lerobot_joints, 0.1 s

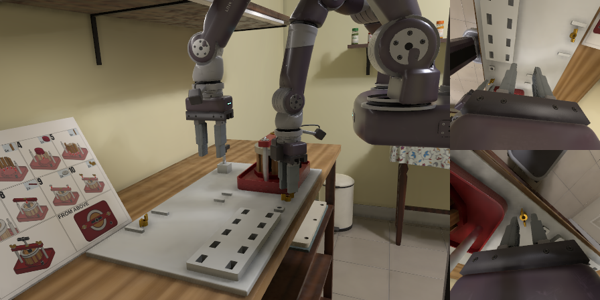R joints -49 40 30 95 0 14 0, 303 88 904, 0 0 -100, -75 66 0, 27. L joints 11 19 31 95 0 34 -101, 435 259 1035, 1 0 -100, 100 0 1, 34. Torso joints 815. Base. Camera 80 936 1222, 42 -88 -24, -91 -42 -5
{"right_j1.pos": -48.7, "right_j2.pos": 40.0, "right_j3.pos": 30.2, "right_j4.pos": 95.1, "right_j5.pos": 0.5, "right_j6.pos": 14.5, "right_j7.pos": -0.3, "right_grip.pos": 28, "left_j1.pos": 10.6, "left_j2.pos": 19.4, "left_j3.pos": 31.0, "left_j4.pos": 95.1, "left_j5.pos": 0.5, "left_j6.pos": 34.1, "left_j7.pos": -101.1, "left_grip.pos": 36, "t1.pos": 815.0, "forward.pos": 0.0, "left.pos": 0.0, "turn_left.pos": 0.0}

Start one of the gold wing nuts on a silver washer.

{"right_j1.pos": -48.6, "right_j2.pos": 40.1, "right_j3.pos": 30.2, "right_j4.pos": 95.0, "right_j5.pos": 0.5, "right_j6.pos": 14.5, "right_j7.pos": -0.7, "right_grip.pos": 28, "left_j1.pos": 10.6, "left_j2.pos": 19.5, "left_j3.pos": 30.9, "left_j4.pos": 95.1, "left_j5.pos": 0.5, "left_j6.pos": 34.2, "left_j7.pos": -101.1, "left_grip.pos": 36, "t1.pos": 815.0, "forward.pos": 0.2, "left.pos": -0.1, "turn_left.pos": 0.0}
